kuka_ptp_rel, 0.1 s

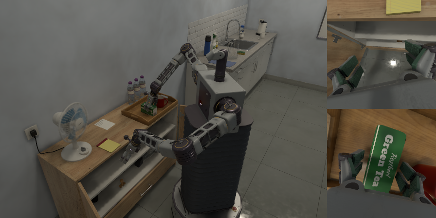R joints 2 109 -36 123 65 -49 88, 408 -535 872, 21 -22 -95, -71 -70 1, 92. L joints 78 34 -101 96 54 -52 51, 640 44 851, 45 -22 -87, -42 -91 1, 112. Torso joints 373. Camera 597 1274 1940, -15 -85 -51, -99 17 0

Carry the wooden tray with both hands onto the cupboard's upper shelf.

R: PTP_REL {A1 1.33, A2 2.01, A3 -0.07, A4 0.92, A5 3.13, A6 0.03, A7 -1.44}
